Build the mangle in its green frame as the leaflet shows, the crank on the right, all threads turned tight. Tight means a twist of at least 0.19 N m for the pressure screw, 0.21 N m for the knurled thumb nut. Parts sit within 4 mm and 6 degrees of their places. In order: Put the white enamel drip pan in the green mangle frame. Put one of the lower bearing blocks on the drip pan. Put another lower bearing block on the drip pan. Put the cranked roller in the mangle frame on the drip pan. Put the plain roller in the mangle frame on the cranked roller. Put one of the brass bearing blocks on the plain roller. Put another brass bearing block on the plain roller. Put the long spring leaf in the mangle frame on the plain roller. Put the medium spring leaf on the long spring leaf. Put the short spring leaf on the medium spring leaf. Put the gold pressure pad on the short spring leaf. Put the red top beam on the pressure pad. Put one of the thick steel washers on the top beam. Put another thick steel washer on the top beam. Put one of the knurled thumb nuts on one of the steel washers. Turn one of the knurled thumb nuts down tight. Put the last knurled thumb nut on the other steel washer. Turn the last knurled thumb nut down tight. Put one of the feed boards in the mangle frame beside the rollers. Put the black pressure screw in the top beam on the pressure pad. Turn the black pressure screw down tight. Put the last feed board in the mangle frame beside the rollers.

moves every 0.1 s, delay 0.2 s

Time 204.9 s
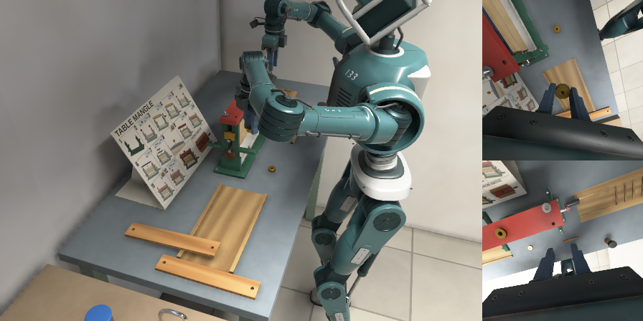C537 R527661605497600500542501591032e575632659 L506671521500600501557501418027e519616446

L472491552500472501500
L473501550500474501500
L476508544500478501500
L485515526500487501500
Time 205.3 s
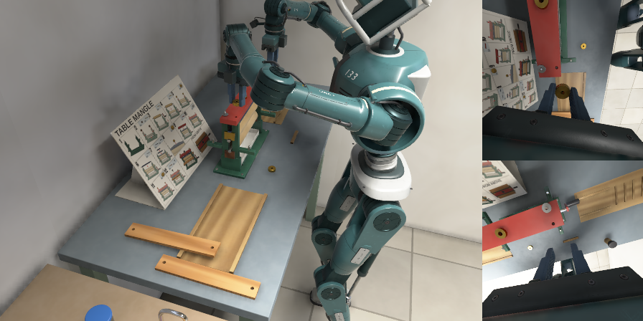C537 R527662605497600500542501591032e575632659 L496661542500600501585500447027e517611469

L493517509501495501500
L498511500
hold
hold
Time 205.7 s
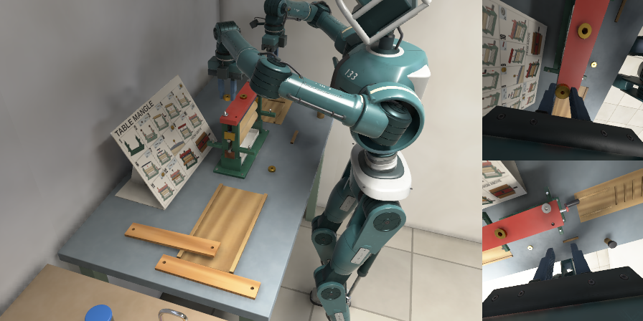C537 R527662605497600500541502591032e575632659 L489666554500600501594500466027e517614484

hold
hold
hold
L498504494
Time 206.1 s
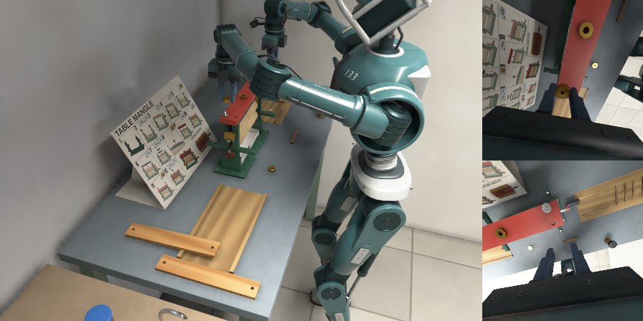C537 R527662605497600500542502591032e575632659 L489667554500600501594501466027e516614483

L496508489499500500500
L495512489
L497512492
L499510496
